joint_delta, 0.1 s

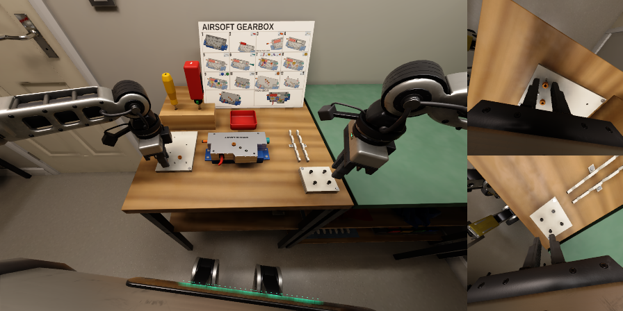R joints 91 60 -95 124 -92 87 -10, 360 -220 102, 0 0 -100, 96 -27 0, 18. L joints 73 60 -87 113 -102 83 -14, 395 250 30, 0 0 -100, 93 38 0, 24. Torso joints 372. Base. Head 6 52. Camera 115 8 438, 61 6 -79, 11 -99 0

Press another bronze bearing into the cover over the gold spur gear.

L500500500500500500500476 B500500500
